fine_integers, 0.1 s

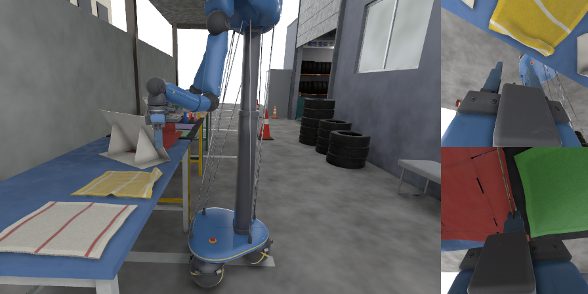R 489 -459 905, 2 11 -99, -15 -98 -11, 2. L 318 496 992, 0 0 -100, 26 -96 0, 50. Base. Camera 101 1431 1232, -4 -97 -26, -100 3 3
48934,-45905,90504,-30252,2368,-213,200,31799,49589,99198,-31104,-4193,64,5044,0,0,0

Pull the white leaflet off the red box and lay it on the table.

50325,-45321,90446,-30306,1494,-164,0,31792,49599,99197,-31105,-4194,63,5044,0,5,1
